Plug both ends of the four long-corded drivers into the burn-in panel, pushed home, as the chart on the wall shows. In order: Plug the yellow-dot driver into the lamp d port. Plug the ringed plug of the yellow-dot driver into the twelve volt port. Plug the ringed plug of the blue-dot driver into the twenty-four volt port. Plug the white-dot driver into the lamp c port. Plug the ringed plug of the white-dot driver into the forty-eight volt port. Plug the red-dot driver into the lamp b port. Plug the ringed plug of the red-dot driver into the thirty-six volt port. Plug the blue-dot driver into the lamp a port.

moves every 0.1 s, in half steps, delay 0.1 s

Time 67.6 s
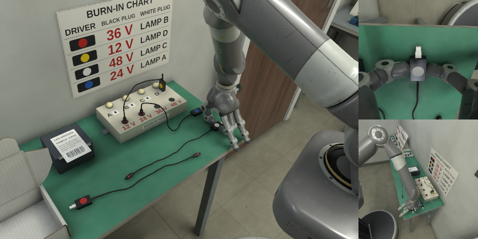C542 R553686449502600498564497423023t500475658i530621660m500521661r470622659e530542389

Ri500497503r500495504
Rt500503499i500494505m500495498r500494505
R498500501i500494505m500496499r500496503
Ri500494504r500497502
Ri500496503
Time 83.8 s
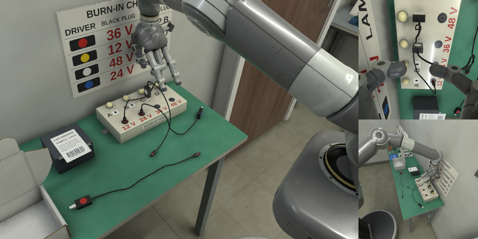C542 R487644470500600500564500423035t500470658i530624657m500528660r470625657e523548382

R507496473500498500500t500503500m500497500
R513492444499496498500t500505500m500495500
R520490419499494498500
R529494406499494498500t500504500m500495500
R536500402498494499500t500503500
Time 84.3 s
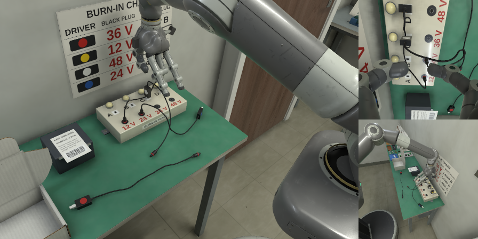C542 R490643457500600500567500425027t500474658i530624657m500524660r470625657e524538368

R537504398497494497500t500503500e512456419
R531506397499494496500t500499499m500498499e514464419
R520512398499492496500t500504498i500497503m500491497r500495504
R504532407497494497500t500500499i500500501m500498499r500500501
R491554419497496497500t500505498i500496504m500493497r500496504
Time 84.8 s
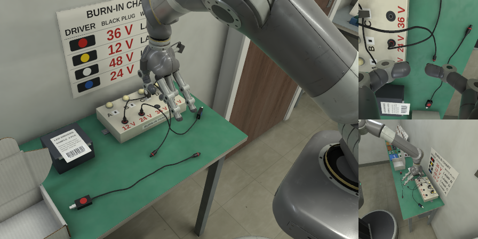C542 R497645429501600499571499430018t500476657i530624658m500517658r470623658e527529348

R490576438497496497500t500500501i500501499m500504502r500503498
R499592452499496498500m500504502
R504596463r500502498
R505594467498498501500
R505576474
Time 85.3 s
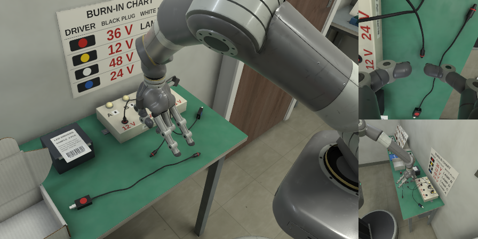C542 R496668415503600498573497432019t500477658i530624657m500520660r470624658e520539343

R505556482500498500500r500502498
R504528491r500503497
hold
hold
hold
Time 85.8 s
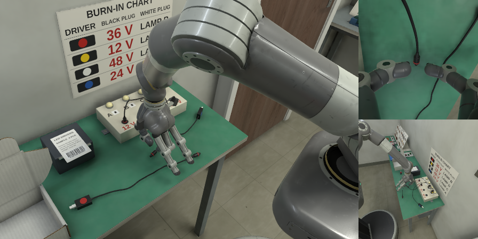C542 R497678411503600498574496433020t500477658i530624657m500520660r470622659e518542343

R500500500
R500512500500502500500
R501532502501504502500
R501542502501504502500
R500538500500504500500
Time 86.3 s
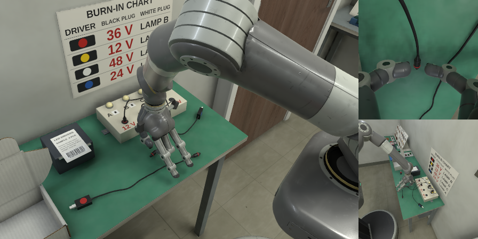C542 R497684411502600498572497431020t500477658i530624657m500520660r470622659e516546345

R500524500
hold
R500502500t500500501
hold
Rt500504501m500495500r500503497
Rt500504501
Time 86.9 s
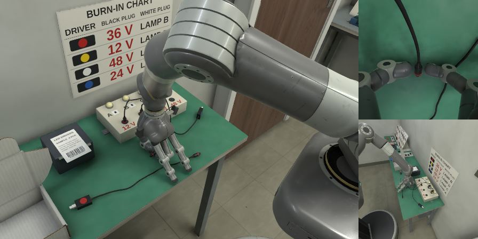C542 R497687412502600498572497430018t500478657i530624657m500520660r470622659e515548345

Rt500504501
Rt500504500m500495500r500503497
Rm500495500
Rt500500501m500500501
Rt500500499i500499501m500498498r500503498
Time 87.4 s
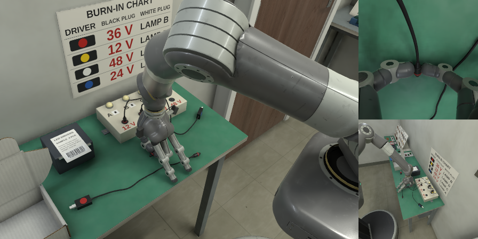C542 R497686412502600498572497430009t500482658i530624657m500514661r470621660e515548345

Rt500501499i500493506m500496497r500499501
Rr500495504
Rt500503499i500492506m500495498r500492506
R502502499i500492506r500492506
Ri500492506r500492506
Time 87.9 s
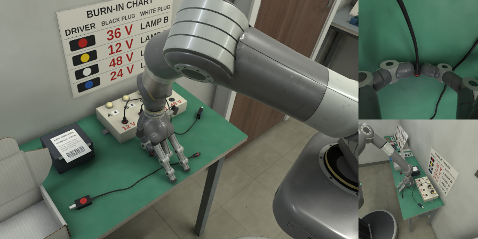C542 R497687411502600498572497430008t500482657i530616664m500513659r470616664e515548345

Ri500492505r500492505
Ri500492505r500492505
Ri500492505
Ri500492505r500492505
hold
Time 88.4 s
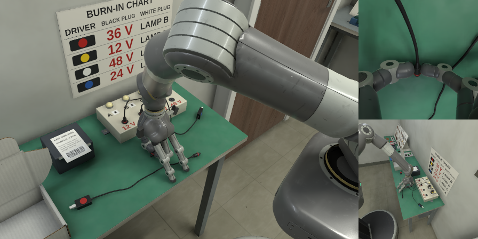C542 R497686411503600497572495430008t500482657i530612667m500513659r470612667e515549346

R499500502t500502500i500492505m500497499r500492505
R497494503r500492505
R497486503
R498482501i500496502r500496502
R498468501501498502500i500501500m500497499r500500499
R494450502499494502500r500503498
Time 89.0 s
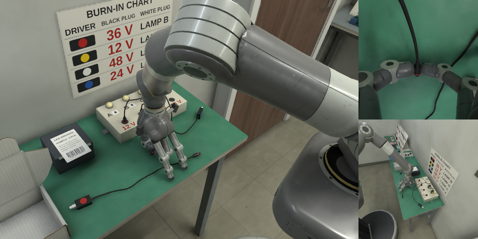C542 R497683411503600497572496431008t500482658i530605671m500513660r470605671e517545345

R485430504495482504500i500503498
R473414508491468505500r500503499
R460422512487456506500t500501499i500502499r500502499
R449446517483444507500i500502499
R442474517481438506500
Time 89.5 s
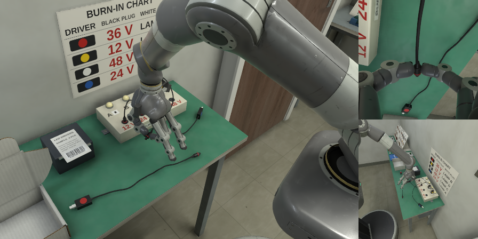C542 R490664413499600490589496454009t500482658i530609669m500514660r470609669e524534352

R440494517480436504500m500498499
R442510517479436500500
R442526517479438498500
R450538515481448499500
R462542511485460500500
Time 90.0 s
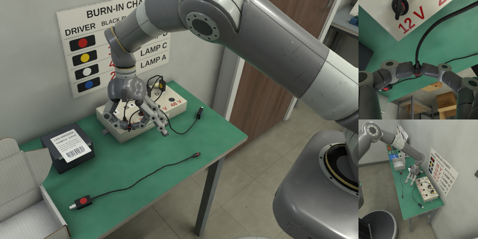C542 R474666418510596474599493513009t500482658i530609669m500513660r470609668e519549372

R476532505492474500500
R490516501
hold
hold
hold
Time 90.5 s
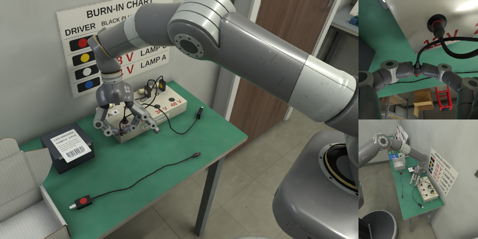C542 R470671419515594471595494529009t500482658i530609669m500514660r470609668e517556376

hold
R500516500
R502530499
R502534499
R501526502
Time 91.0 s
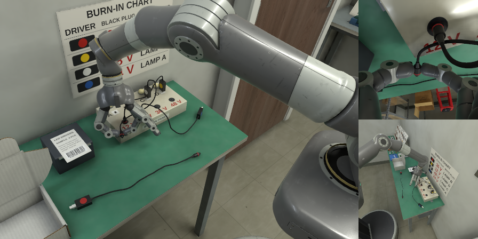C542 R470675419515594470596494529009t500482658i530609669m500514660r470609668e517559377

R499520504
R498514509i500501499m500497498r500501499
R495508512
R495502512
R498500507
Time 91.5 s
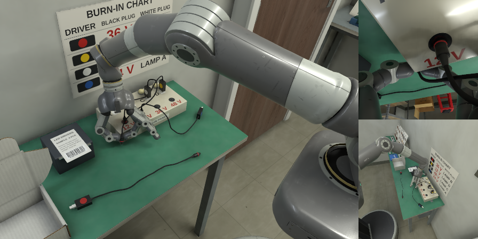C542 R469679420515594470596494529009t500482657i530610668m500513660r470610668e516563379

R499500504500498500500t500502500m500497499
hold
hold
hold
Rt500504498i500501500m500492496r500501500
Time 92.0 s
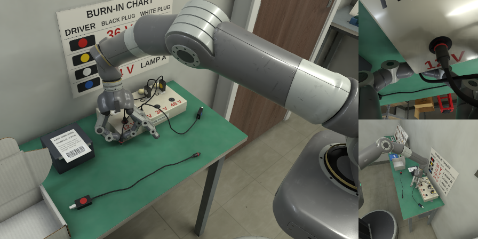C542 R469679421515594471596494529008t500482658i530610668m500514660r470610668e516563379

Rt500508496i500498501m500486493r500498501
Rt500511494i500493504m500481489r500494504
R500498500t500511494i500492505r500492505
R503488489i500492505m500481489r500492505
R506474479t500512493i500492505r500492505
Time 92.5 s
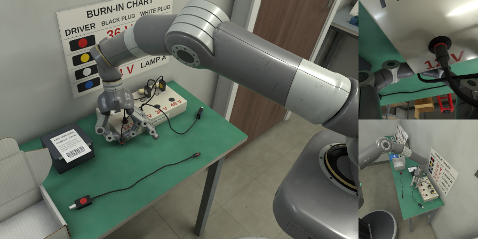C542 R470679420515594471596494529005t500483658i530606670m500511660r470605671e516561378

R505446482t500511494i500492504m500483491r500493504
R505420490i500494503
R510402497502502499500t500513493i500495502m500482489
R518396503t500514492m500481488
R538412522504504501500i500498501r500499500
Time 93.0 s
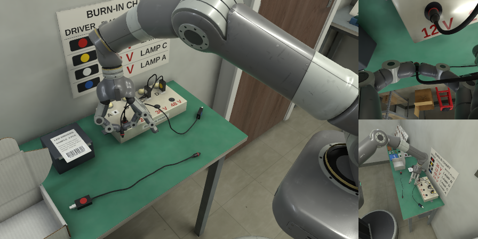C542 R471660417514595472596494528004t500483659i530596676m500511660r470597676e521545372

R561436545507506502500
R576464561507508504500
R580484568507508504500m500480488r500498500
R578494575507508504500
R572496581507508504500
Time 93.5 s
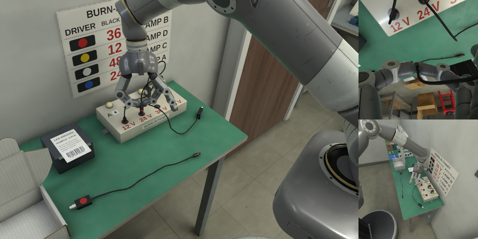C542 R490648431509597478598496522004t500484659i530595676m500511660r470595676e531532375

R564498590509508504500
R555500595509508504500
R547504597512508505500
R539510597512510505500
R523532587509508504500
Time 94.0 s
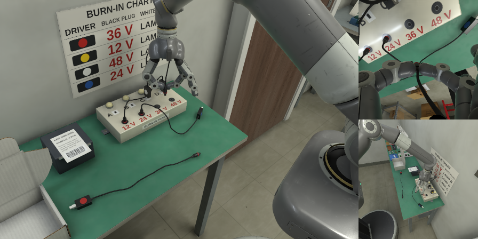C542 R505648457503599486599499514004t500483659i530595676m500511661r470594676e535533387

R508556571507504502500
R496566545504502501500
R489554520
R491530505
R496510499
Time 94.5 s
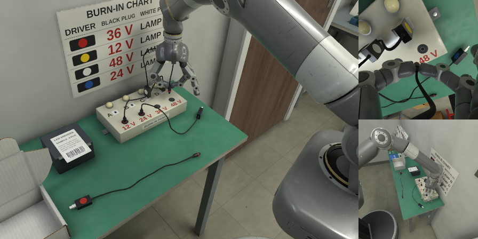C542 R507661470501599489599500511004t500483659i530595676m500511661r470594676e533545396

hold
hold
R504504501511500501500
R509510502521500502500e486482458
R510512499525500501500e484480451
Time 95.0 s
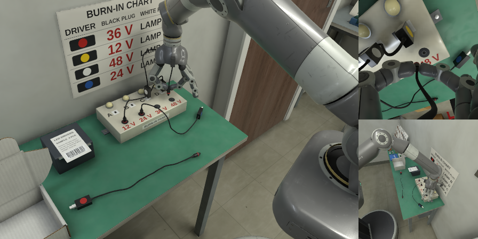C542 R507663471501600495599500510004t500483659i530595676m500511661r470594676e531543392

R511512501527502500500
R511512503527502500500
R511510503525500501500
R506508500515500500500
R502508499
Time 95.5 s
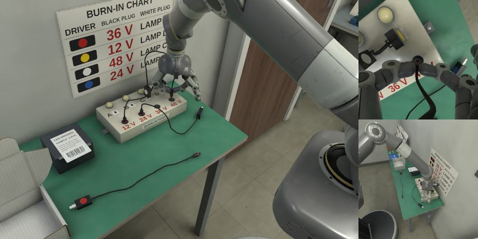C542 R510666471500598517599499510004t500483659i530595676m500511661r470594676e529539383

R500510500502500499500
R499508498
R501506496
R501508498
R500512500
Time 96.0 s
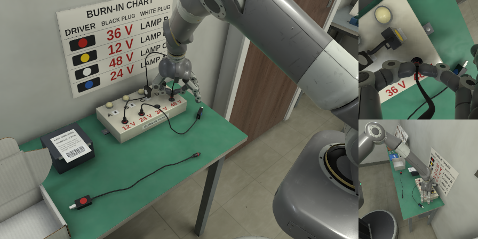C542 R510668471500598519600498510004t500483659i530595676m500511661r470594676e528540382

R500512500
R500516500
R500520500
R500524500
R500526500
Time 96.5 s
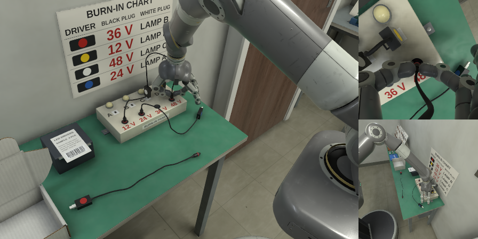C542 R510670471500598519600498510004t500484659i530595676m500511660r470594676e527541383

hold
hold
R501508498
R501500498
R501496498499502498500
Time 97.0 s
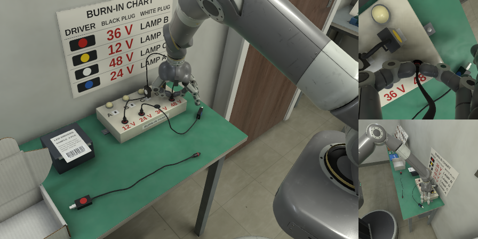C542 R510671472500598519600498510004t500484658i530595676m500511661r470594676e528541383

R501494498
hold
hold
R500496500
R500496500
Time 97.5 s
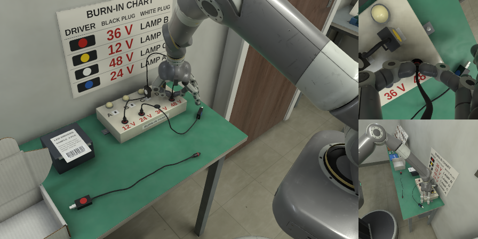C542 R510670471501598519600498509004t500484659i530595676m500511661r470594676e527541383

Rt500511494m500484490
R500500500t500504498m500494497
R500502500t500499500m500501500
Rt500497500m500502500
Rt500496500m500504500
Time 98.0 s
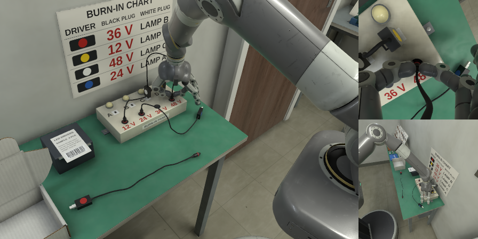C542 R510670471501598519600498509005t500483659i530595676m500512661r470594676e527541383

Rt500495500m500505500
R500496500t500494499i500514492m500509499r500514493
R500474500498500501500t500496499i500517491m500507499r500517491
R502448499i500520488r500521488
R502422499494500500500i500516489r500515490
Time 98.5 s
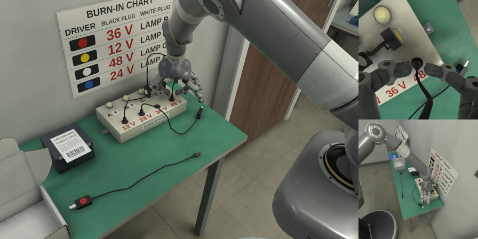C542 R510665471500598518600498509020t500477658i530611668m500521660r470610668e529538382

R500408500487498500500i500513490r500512492
R499400502485498500500r500509493
R501398502485500500500i500505496m500499500
R502400499485500500500t500501500r500502498
R500406500487500500500r500503497
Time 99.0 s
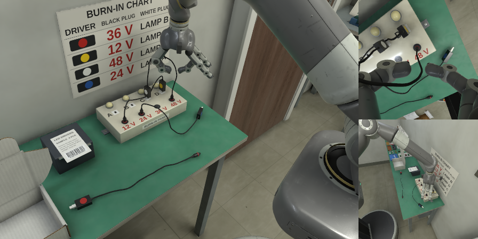C542 R510638471499600507600500510021t500477658i530624658m500521660r470622660e537527381

R501424502489500499500
R501444502489500499500i500501499
R501470502494500500500r500504496
R501490502
hold
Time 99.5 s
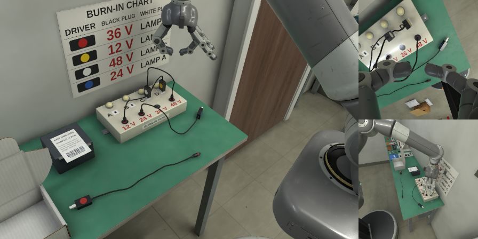C542 R510625471500600500600500509020t500477658i530623658m500520660r470622659e540524382

Ri500502498
hold
hold
hold
hold
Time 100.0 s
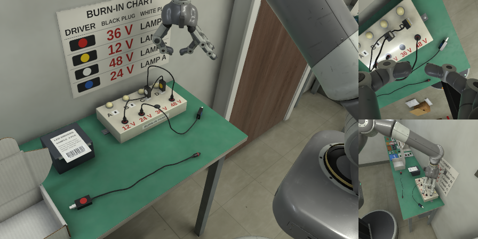C542 R510625471500600500600500510020t500477658i530623659m500520660r470622659e540524382

hold
hold
R487504477500508500500t500495500m500506500
R473510450500514500500t500492500m500508500
R460520426500520500500
R454530413499526498500
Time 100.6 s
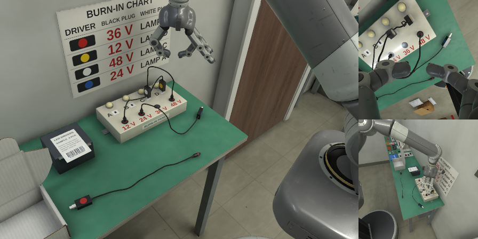C542 R506627464500600500600500502030t500473658i530623659m500526660r470622659e538523375

R453538410499526498500
R450540408499526498500
R452538408499526498500
R453538410499526498500
R451538410500526500500
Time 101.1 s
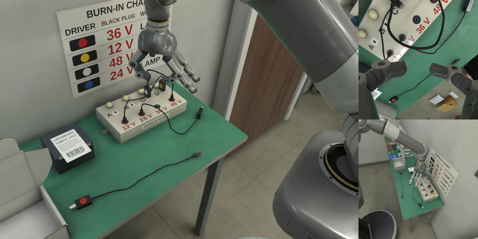C542 R492637439501600500597499477035t500470658i530623659m500528661r470622659e531525358

R451540410500526500500
R452540408499526498500
R450538408498526499500
R450538408498526501500
R453538410500526500500
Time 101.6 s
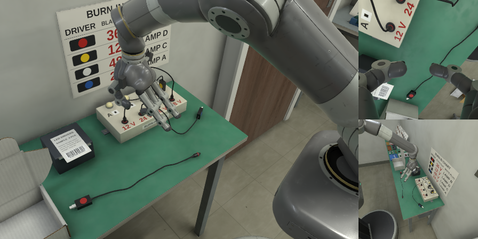C542 R478648414502600499588498452035t500470658i530623659m500528661r470622659e525532341

R453538410500526500500
R451540410498526501500
R451542412498526501500
R453546411498524501500
R453550411500524500500
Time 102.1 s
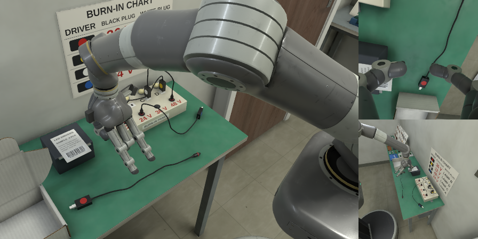C542 R465659389502600498573497432035t500470658i530623659m500528661r470622659e521543325

R456552415500524500500
R458556419498522501500e488568445
R460556426498522501500e489582441
R468550441500518500500e495580445
R477536457499512502500e500556463
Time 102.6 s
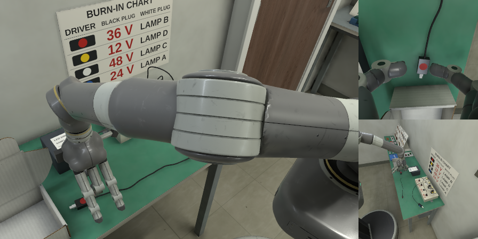C542 R453674367502600497556497417035t500470658i530623659m500528661r470622659e517563310

R488518479499506502500e501526483
R496504495e501506496
hold
hold
hold
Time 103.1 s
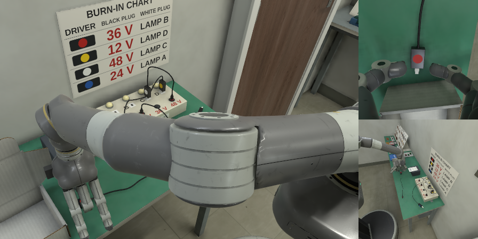C542 R450678363502600497552497415035t500470658i530623659m500528661r470622659e517566308

R501520502
R502540501500498500500
R502544501
R500532500
R500516500
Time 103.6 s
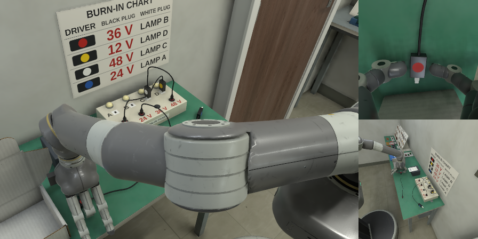C542 R450686363502600497553496415035t500470658i530623659m500528661r470622659e516571308

hold
hold
Rt500506500i500502498m500495499r500503497
Rt500507500
Rm500495499
Rm500495500
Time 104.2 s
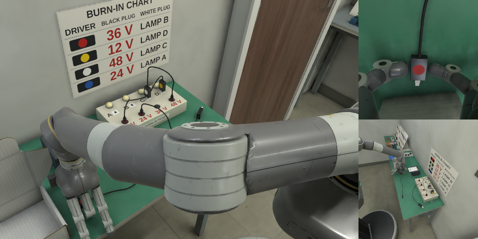C542 R450686363501600497553497415027t500474657i530622659m500524660r470621660e516572308

Rm500495500
Rt500497500m500499500r500503497
Rt500499499i500500499m500497498r500501499
Rt500500499i500496504r500497503
Rt500503499i500494505m500495498r500495504
Ri500494504m500496499r500494504
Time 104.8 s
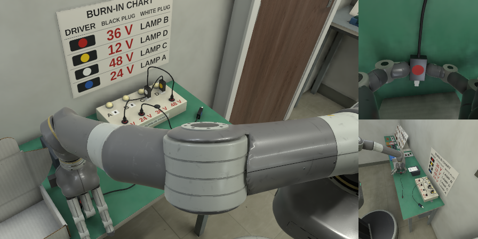C542 R451687363502600497553497415023t500475657i530618663m500521659r470619662e516572308

R500502500i500495504r500495504
Ri500494504r500493505
Rt500502500i500493504m500496499r500492505
Ri500496502r500495503
Ri500494504r500494504
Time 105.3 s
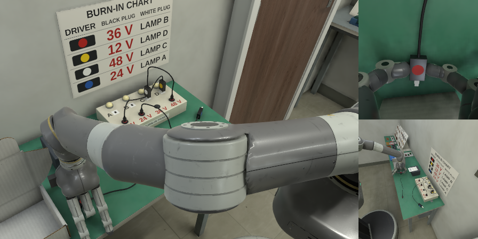C542 R451687363502600497553496415022t500475657i530611668m500521660r470614666e516571309

Rt500503500i500492505r500492505
hold
R499502502i500494504m500495498r500492505
R499496504i500494504r500492505
R499490504
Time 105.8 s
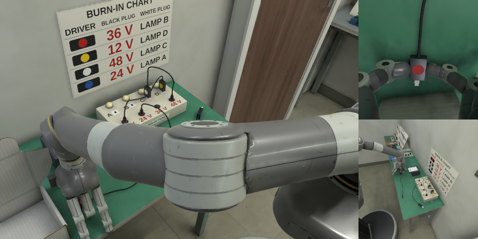C542 R451686363502600496553496415022t500476658i530609669m500521660r470610668e516571309

R499484502i500495503r500492505
R501478502
R502460508501498502500
R505442517499494502500i500498501r500498501
R511426536495488506500
